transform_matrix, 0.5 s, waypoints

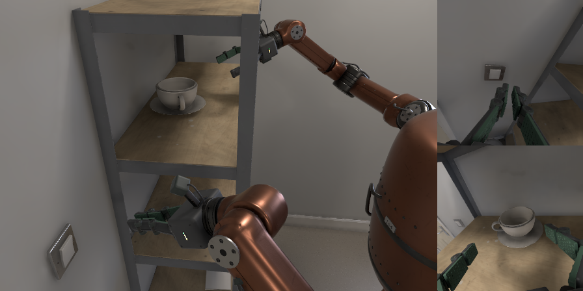R 660 -388 1364, 84 38 -38, 42 -91 2, 138. L 756 250 1251, 84 -31 -44, -35 -94 0, 11. Camera 546 718 1718, 10 -85 -51, -99 -12 0
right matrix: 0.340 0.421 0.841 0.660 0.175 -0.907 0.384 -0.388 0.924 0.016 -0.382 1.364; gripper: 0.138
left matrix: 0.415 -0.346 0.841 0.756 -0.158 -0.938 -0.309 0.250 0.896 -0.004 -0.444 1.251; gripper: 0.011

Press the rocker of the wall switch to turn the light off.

right matrix: 0.340 0.423 0.840 0.660 0.175 -0.906 0.385 -0.387 0.924 0.016 -0.382 1.364
left matrix: 0.508 -0.069 0.858 0.850 -0.035 -0.998 -0.060 0.254 0.860 0.001 -0.510 1.165; gripper: 0.000
